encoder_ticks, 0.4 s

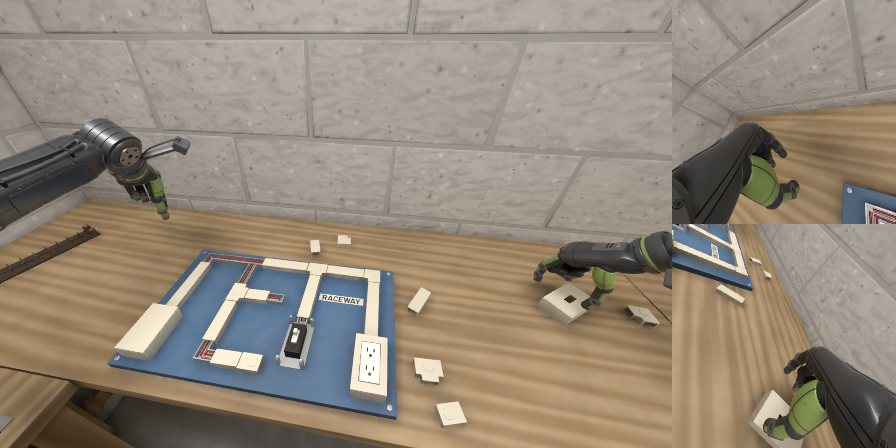R joints 90 71 -90 83 112 -59 -40, 519 -389 76, 2 -1 -100, 70 72 1, 47, tips 15 4 124, 15 89 125, 7 43 74, -10 40 66, -21 39 60. L joints 107 66 -101 79 66 -74 55, 563 513 151, 0 0 -100, -76 -65 -1, 22, tips 15 -21 124, 15 -73 125, 6 -43 74, -10 -40 66, -21 -39 59. Torso joints 373. Base. Camera 108 14 497, 79 13 -60, 16 -99 0
3071,2859,1026,2994,3325,1374,1588,47,15,4,124,15,89,125,7,43,74,-10,40,66,-21,39,60,3269,2796,903,2942,2796,1206,2677,22,15,-21,124,15,-73,125,6,-43,74,-10,-40,66,-21,-39,59,373,0,0,2048

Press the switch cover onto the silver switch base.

3052,2852,1013,2904,3315,1410,1621,48,15,4,124,15,89,125,7,44,74,-10,40,66,-21,39,60,3269,2797,903,2943,2796,1206,2678,22,15,-21,124,15,-73,125,6,-43,74,-10,-40,66,-21,-39,59,374,0,0,2048
